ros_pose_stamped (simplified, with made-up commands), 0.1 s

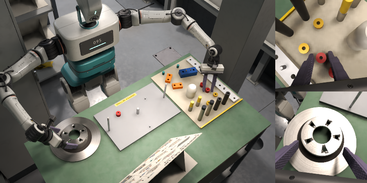R 443 -369 77, -13 48 -87, 97 26 0, 124. L 578 504 25, 28 -20 -94, -57 -82 0, 40. Base. Camera 1218 -507 1414, -49 37 -79, 56 83 3
right_pose: {position: {x: 0.4432, y: -0.3690, z: 0.0771}, orientation: {x: -0.588, y: -0.767, z: -0.157, w: 0.205}}
right_gripper: {position: 0.1245}
left_pose: {position: {x: 0.5775, y: 0.5045, z: 0.0252}, orientation: {x: 0.939, y: -0.296, z: 0.168, w: 0.053}}
left_gripper: {position: 0.0401}
base: {forward: 0.0000, left: 0.0000, turn_left: 0.000}

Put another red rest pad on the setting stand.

right_pose: {position: {x: 0.4431, y: -0.3692, z: 0.0772}, orientation: {x: -0.588, y: -0.766, z: -0.158, w: 0.205}}
left_pose: {position: {x: 0.5768, y: 0.5050, z: 0.0262}, orientation: {x: 0.939, y: -0.297, z: 0.164, w: 0.052}}
left_gripper: {position: 0.0001}
base: {forward: 0.0001, left: 0.0000, turn_left: 0.000}
